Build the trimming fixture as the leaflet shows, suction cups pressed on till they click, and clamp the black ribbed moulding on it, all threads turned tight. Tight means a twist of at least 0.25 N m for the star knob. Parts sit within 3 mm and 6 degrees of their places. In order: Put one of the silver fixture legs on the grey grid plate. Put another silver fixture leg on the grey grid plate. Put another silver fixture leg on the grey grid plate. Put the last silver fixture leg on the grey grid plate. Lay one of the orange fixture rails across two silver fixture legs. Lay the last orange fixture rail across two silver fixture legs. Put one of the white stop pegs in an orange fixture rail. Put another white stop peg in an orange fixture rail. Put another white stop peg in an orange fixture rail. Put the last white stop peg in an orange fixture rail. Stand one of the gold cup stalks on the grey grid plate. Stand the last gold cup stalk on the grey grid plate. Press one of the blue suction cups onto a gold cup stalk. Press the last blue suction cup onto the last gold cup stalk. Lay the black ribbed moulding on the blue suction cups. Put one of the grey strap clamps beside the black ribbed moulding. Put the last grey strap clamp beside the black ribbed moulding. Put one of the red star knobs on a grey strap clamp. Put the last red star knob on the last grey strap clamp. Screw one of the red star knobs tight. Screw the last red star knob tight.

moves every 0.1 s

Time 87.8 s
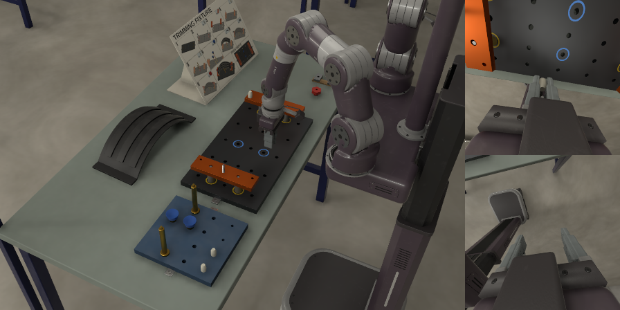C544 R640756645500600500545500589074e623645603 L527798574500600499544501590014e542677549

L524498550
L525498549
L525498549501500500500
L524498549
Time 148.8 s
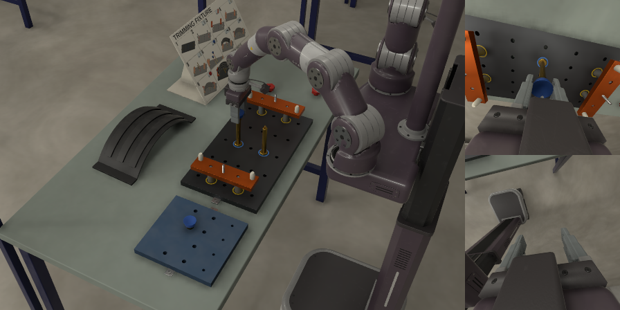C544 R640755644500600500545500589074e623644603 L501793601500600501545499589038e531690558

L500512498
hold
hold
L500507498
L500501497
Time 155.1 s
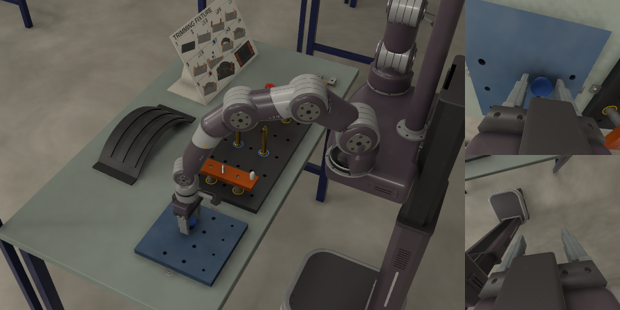C544 R640755644500600500545500589074e623645603 L463821508501600501545499589055e501705505

L501504500
hold
L501498499500500501497
hold
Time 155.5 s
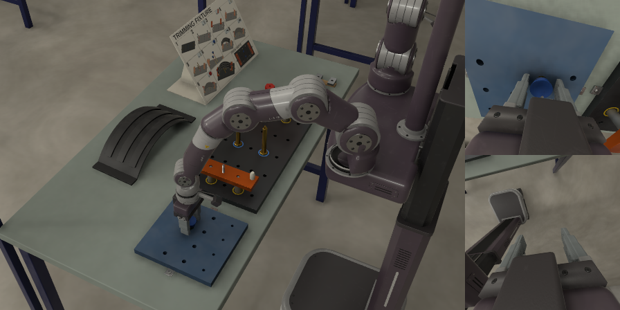C544 R640755644500600500545500589074e623645603 L463822508500600501545499589053e501706505

L500499500500500500497
hold
L500499500500500500497
hold
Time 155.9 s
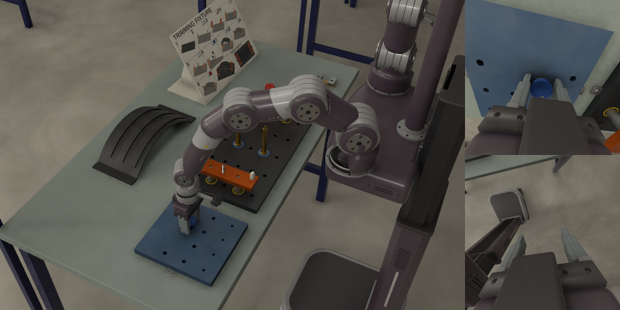C544 R640755644500600500545500589074e623645603 L463822508500600501545499589047e501706505

L501499499500500500497
hold
L501500500500500500497
hold
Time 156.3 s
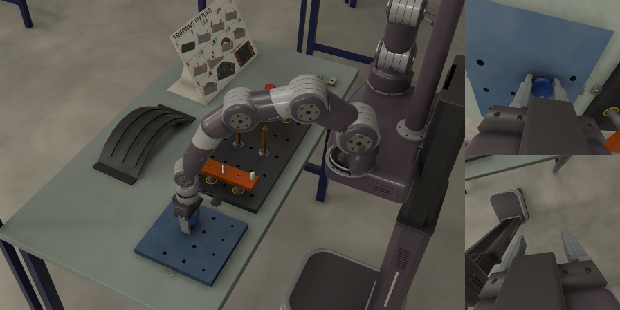C544 R640755644500600500545500589074e623645603 L463822508501600501545499589041e501706505

L501499500500500500497
hold
L500499500500500500497
hold
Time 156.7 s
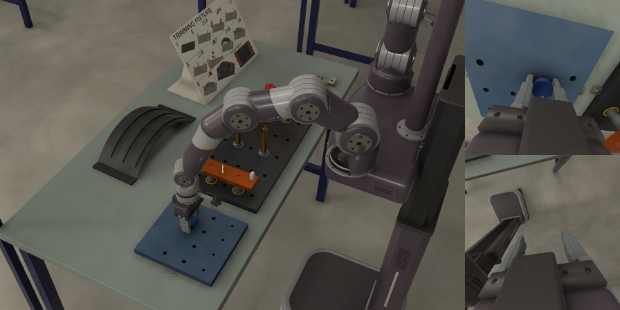C544 R640755644500600500545500589074e623645603 L463822508501600501545499589037e501706505

L501499499500500500497
L501499499500500500497
L501499500500500500497
L500499500500500501497
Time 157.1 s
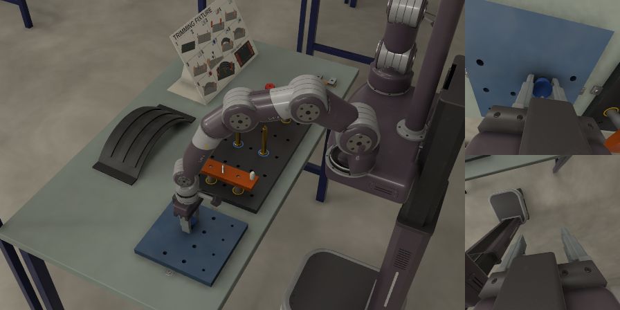C544 R640755644500600500545500589074e623645603 L463822508501600501545499589035e501706505

L501499500500500501497
L501499499500500500497
L500499500500500500497
L500497500500500500497
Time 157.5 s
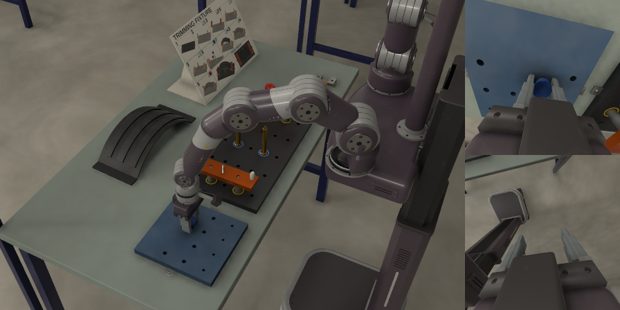C544 R640755644500600500545500589074e623645603 L463822508500600501545499589033e501706505

L502487501500500500497
L505476503500500500497
L517469513501500500497
L528467523501500500497
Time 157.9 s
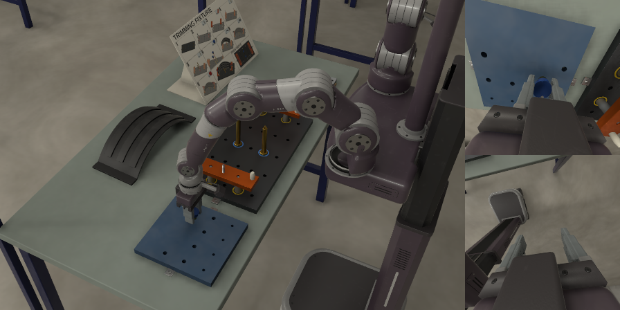C544 R639755644500600500545500589074e623645603 L467812512500600501545499589033e503698506

L535469531500500500497
L537472535500501499497
L537476538500501499497
L535479541500500499497
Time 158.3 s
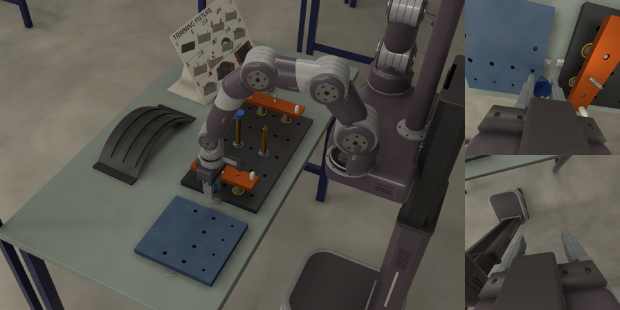C544 R640755644500600500545500589074e623645603 L482801526499600500545500589032e512683516

L533483543
L532484545501500499497
L532486546
L532487547501500499497
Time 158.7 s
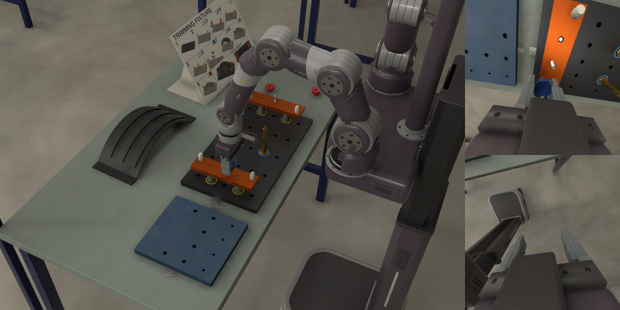C544 R640755644500600500545500589074e623645603 L495795545499600500545500589032e522676527

L531487547
L530488547
L530488547500500499497
L530489548
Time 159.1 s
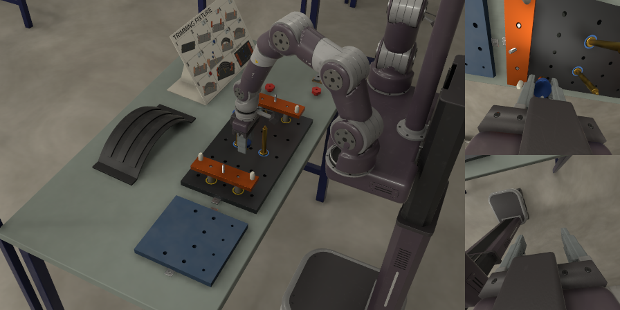C544 R640755644500600500545500589074e623645603 L507790564500600500545501589032e531673538

L530489548
L530489547
L528489544
L525491539501500499497
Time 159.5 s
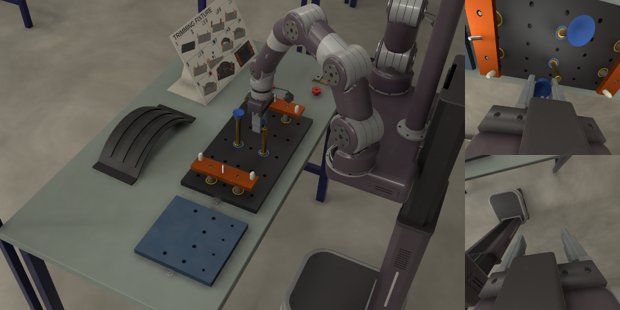C544 R640755644500600500545500589074e623645603 L518786581500600499545501589032e540672548

L518499528
L511505517
L505506507
hold
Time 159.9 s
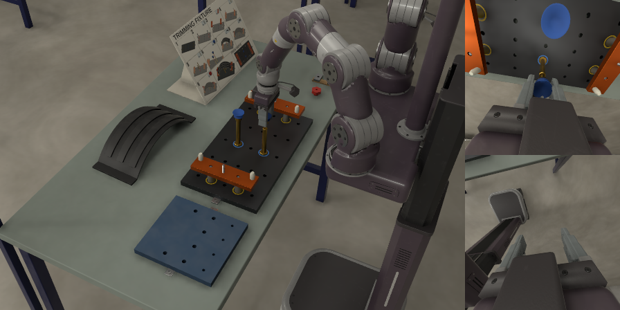C544 R640755644500600500545500589074e623644603 L523787590501600500545500589034e543674552

hold
L500500499501500500497
hold
L500499499500500500500
L500499498500500500506
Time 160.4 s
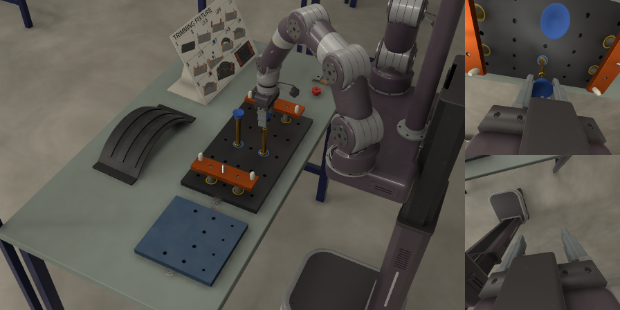C544 R640755644500600500545500589074e623645603 L523787590501600501545499589037e543675552

L500499499500500500506
hold
L500499499500500500506
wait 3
L500499499500500500506
L500500498
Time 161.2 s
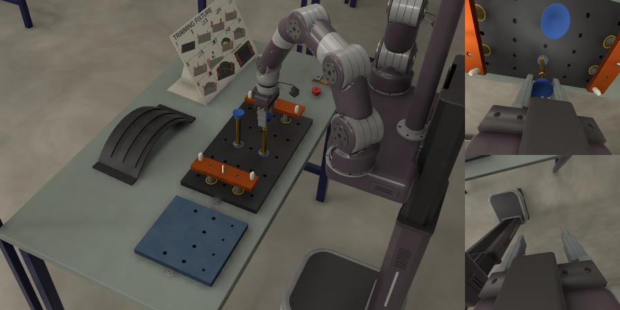C544 R640755644500600500545500589074e623645603 L523787590501600500545499589038e543675552

hold
hold
hold
L500503499
L500508498
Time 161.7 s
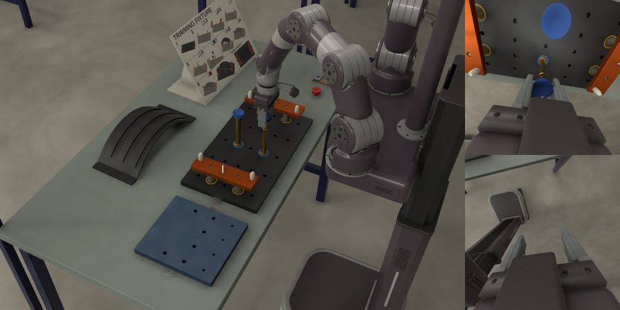C544 R640755644500600500545500589074e623644603 L523788590501600500545499589038e543675553

L500508498
L500505499
L500504499
L500504499
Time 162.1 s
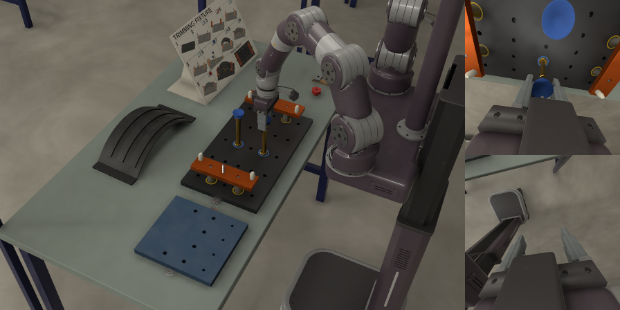C544 R640755644500600500545500589074e623645603 L523791590501600500545500589038e542677554

hold
hold
hold
L500502499500500500490
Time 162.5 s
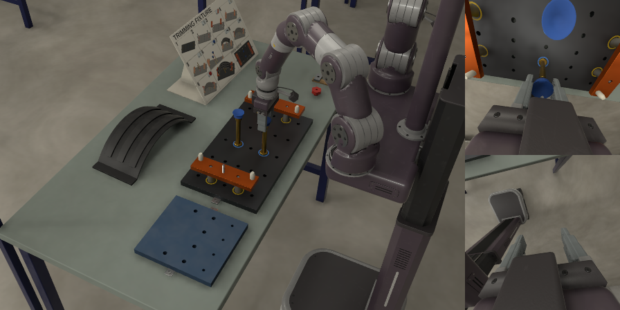C544 R640755644500600500545500589074e623645603 L523792590501600500545499589038e542677554

L500505499
L500506499
L500506499
L501509498
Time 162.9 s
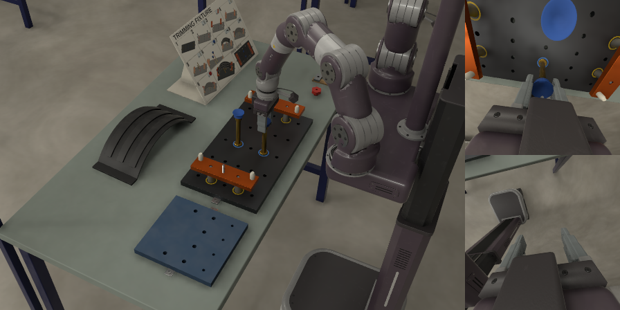C544 R640755644500600500545500589074e623644603 L523793590500600500545500589038e542678555

L500511498
hold
hold
hold
L500506497
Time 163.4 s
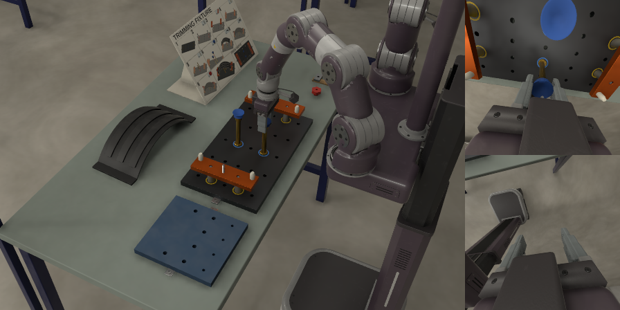C544 R640756644500600500545500589074e623645604 L523793590500600501545499589038e542679555

L500501497
L500497498
L500493498
L500492498
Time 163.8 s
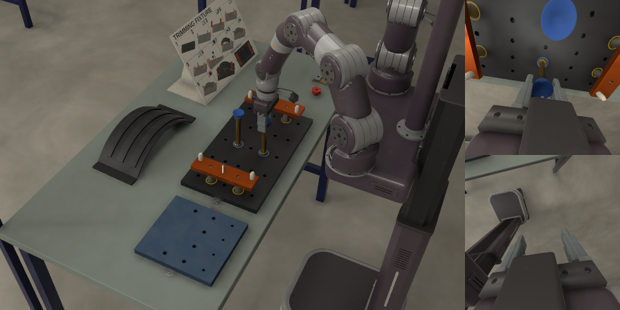C544 R640755645500600500545500589074e622645603 L523792590501600501545499589038e542678554

hold
hold
hold
hold
L500502498
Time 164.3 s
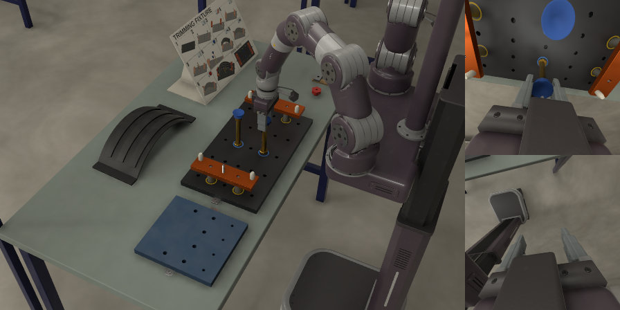C544 R640755644500600500545500589074e623644603 L523791590501600501545499589038e542677554

L500505498
L500504498
L500501498499500500514
hold
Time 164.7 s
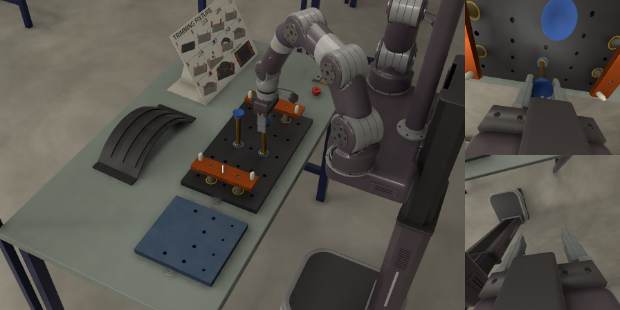C544 R640755644500600500545500589074e623644603 L523793590501600501545499589038e542678554

hold
hold
L500498499
L500490499
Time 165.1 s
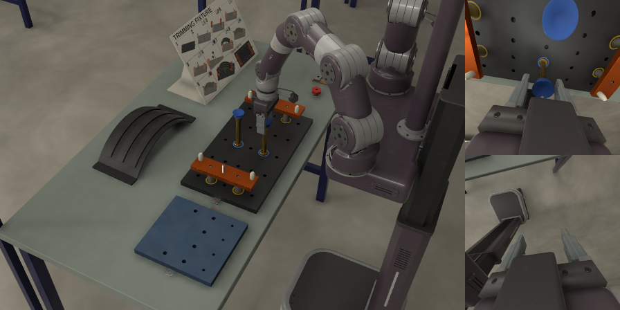C544 R640755644500600500545500589074e623644603 L523793589501600500545500589052e542678554

L500480499
L500472499
L501470499
L501474499
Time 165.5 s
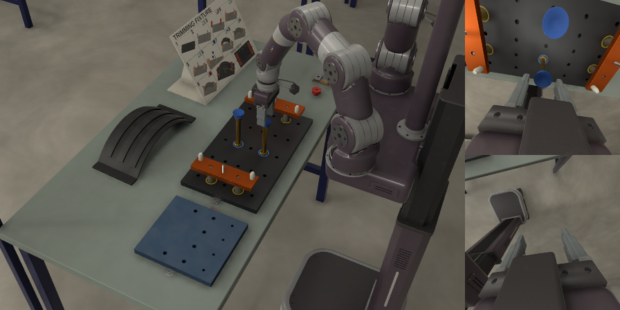C544 R640755644500600500545500589074e623644603 L523783590500600500545499589052e544672551

L500480499
L499488499
hold
hold
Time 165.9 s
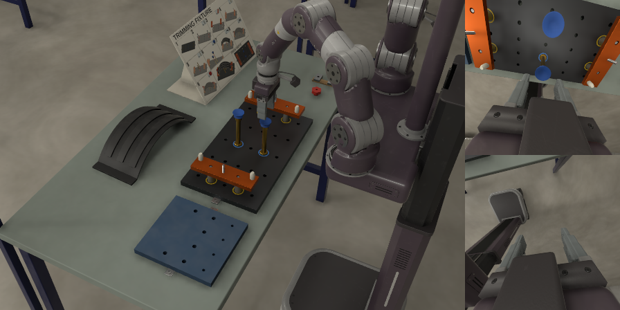C544 R640755644500600500545500589074e623645603 L523777590501600500545500589052e545668549

hold
B503499498
B512496492
B524491483
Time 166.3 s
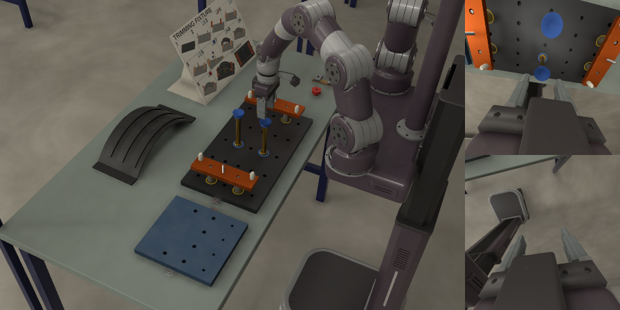C544 R640755645500600501546500589074e622645605 L523777591500600500546500589052e544668551

B537486474
B548482467
B555478462
B559476458
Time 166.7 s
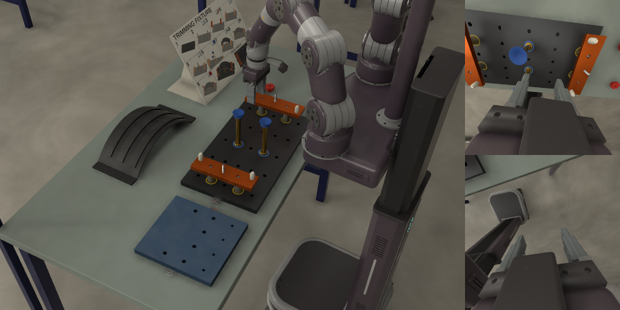C544 R636755657500600500554500584074e615645618 L514777614501600500553500585052e532669571

B560476457
B558478459
B552480463
B544483469
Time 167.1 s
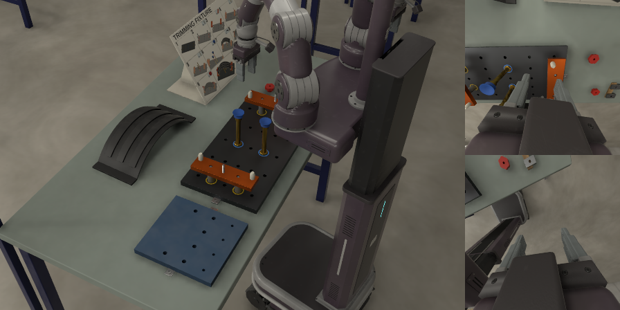C544 R633756673500600500563500577074e608645636 L507778644501600500563500578052e520668599

B534487477
B521492486
hold
hold
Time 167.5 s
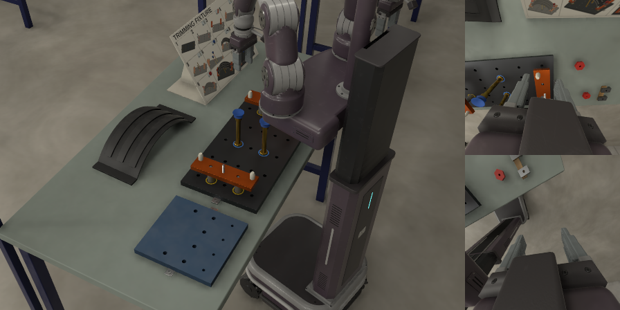C544 R632756679500600500567500574074e605644643 L505778657501600499566500575052e516668610

hold
hold
hold
hold
